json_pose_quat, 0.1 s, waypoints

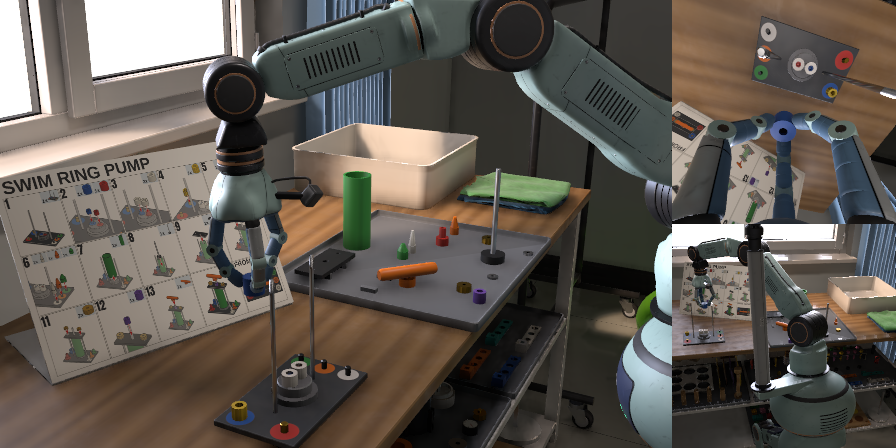R 528 271 161, -5 -3 -100, 41 91 -5, 22, tips 0 -20 146, 17 9 146, -16 9 146. Base. Camera 119 1156 565, 30 -90 -32, -95 -31 0
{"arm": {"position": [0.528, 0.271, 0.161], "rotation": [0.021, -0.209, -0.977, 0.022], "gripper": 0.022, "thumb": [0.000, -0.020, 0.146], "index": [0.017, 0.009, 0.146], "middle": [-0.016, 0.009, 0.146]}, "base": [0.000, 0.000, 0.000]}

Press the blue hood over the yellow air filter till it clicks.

{"arm": {"position": [0.524, 0.346, 0.147], "rotation": [0.020, -0.212, -0.977, 0.019], "gripper": 0.008, "thumb": [0.000, -0.007, 0.140], "index": [0.001, -0.002, 0.136], "middle": [0.000, -0.001, 0.136]}}
